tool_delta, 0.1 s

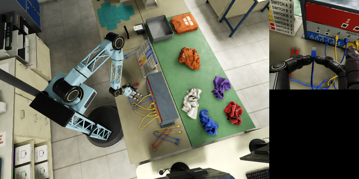R -70 1497 588, 65 69 31, 47 -5 -88, 6, tips 0 -17 158, 30 103 174, 0 12 161, -30 114 166. Camera 1659, -5 93 37, 100 5 0

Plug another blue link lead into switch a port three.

R475515549489499510494t500512492i500505496m500482488r500505496
